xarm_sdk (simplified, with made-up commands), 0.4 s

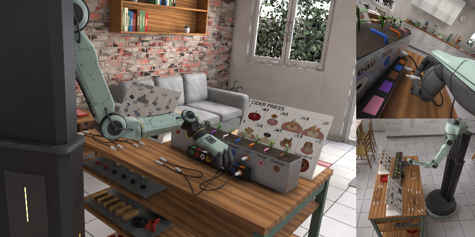R 360 -531 898, 3 -32 -95, -60 -76 24, 0, tips 21 42 128, 25 66 131, 8 55 75, -13 52 67. Base. Camera -909 -567 1468, 94 18 -28, 20 -98 5
arm.set_servo_cartesian([359.5, -530.9, 897.9, 165.8, -12.6, -35.1])
arm.set_gripper_position(0)
arm.move_thumb(20.8, 41.8, 128.3)
arm.move_index(24.7, 66.2, 130.8)
arm.move_middle(8.4, 54.6, 75.2)
arm.move_ring(-13.5, 52.3, 67.2)
base.move(0.0, 0.0, 0.0)

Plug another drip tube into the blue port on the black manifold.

arm.set_servo_cartesian([360.1, -546.3, 877.2, 165.8, -12.7, -35.1])
arm.move_thumb(25.1, 60.9, 118.2)
arm.move_index(29.0, 48.1, 118.7)
arm.move_middle(8.4, 54.0, 74.6)
arm.move_ring(-13.5, 52.3, 67.3)
